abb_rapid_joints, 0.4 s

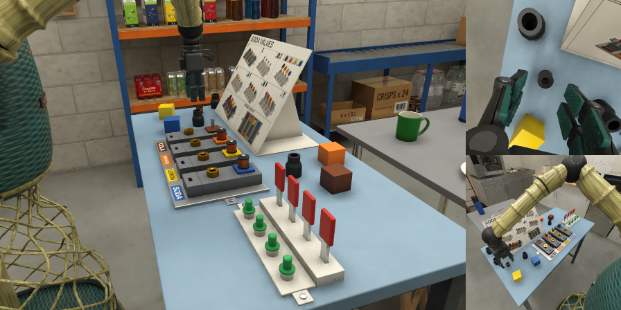R joints 122 -3 57 95 -54 -58 75, 637 240 72, 0 -1 -100, 4 -100 1, 55. Torso joints 593. Base. Camera 445 -998 405, 23 88 -42, 96 -27 -4
MoveAbsJ [122.4,-3.3,56.7,94.6,-54.1,-58.3,75.1], vmax, fine, tool0;
g_MoveTo 55.0;
Set_torso [592.5];
Set_base [0.0,0.0,0.0];

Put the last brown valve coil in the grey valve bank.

MoveAbsJ [120.3,-4.3,55.0,93.6,-55.5,-56.5,75.1], vmax, fine, tool0;
Set_torso [591.1];
Set_base [0.2,0.0,0.0];
